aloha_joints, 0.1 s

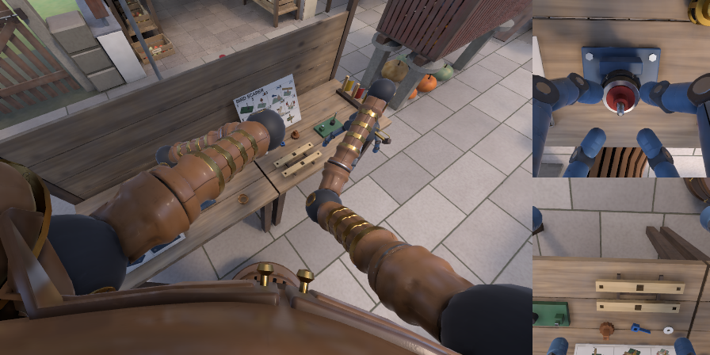R joints -29 37 46 91 -29 -116 -114, 718 -269 331, 0 0 -100, 0 100 0, 195, tips 0 -110 179, 109 0 179, 0 109 179, -109 0 179. L joints -28 72 128 109 -58 -63 85, 476 431 158, 0 0 -100, 100 -1 0, 57, tips 0 39 179, 38 0 179, 0 -38 179, -39 0 179. Torso joints 630. Base. Camera 103 10 1057, 48 8 -87, 16 -99 0
[-0.493, 1.264, 2.227, 1.901, -1.006, -1.105, 1.476, 0.29, 0.000, 0.039, 0.179, 0.038, 0.000, 0.179, 0.000, -0.038, 0.179, -0.039, 0.000, 0.179, -0.498, 0.646, 0.799, 1.594, -0.500, -2.020, -1.996, 1.00, 0.000, -0.110, 0.179, 0.109, 0.000, 0.179, 0.000, 0.109, 0.179, -0.109, 0.000, 0.179, 0.630, 0.000, 0.000, 0.000]

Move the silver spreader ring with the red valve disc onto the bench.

[-0.487, 1.225, 2.248, 1.849, -0.978, -1.077, 1.484, 0.30, 0.000, 0.038, 0.179, 0.039, 0.000, 0.179, 0.000, -0.039, 0.178, -0.039, 0.000, 0.179, -0.499, 0.646, 0.799, 1.595, -0.500, -2.020, -1.996, 1.00, 0.000, -0.110, 0.179, 0.109, 0.000, 0.179, 0.000, 0.109, 0.179, -0.109, 0.000, 0.179, 0.630, 0.000, 0.000, 0.000]
